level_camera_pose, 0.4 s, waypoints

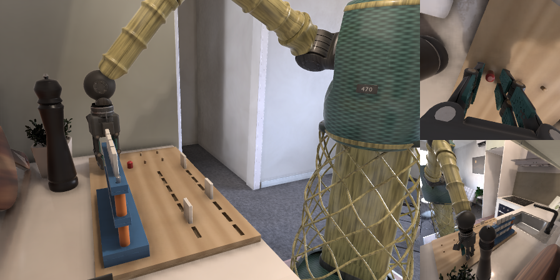R -317 328 836, 0 100 0, 84 0 54, 31. Base. Camera 381, 0 30 95, 100 0 0
R421582459500600500584500554031 B500500500

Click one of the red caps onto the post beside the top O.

R421586459500600500584500554031
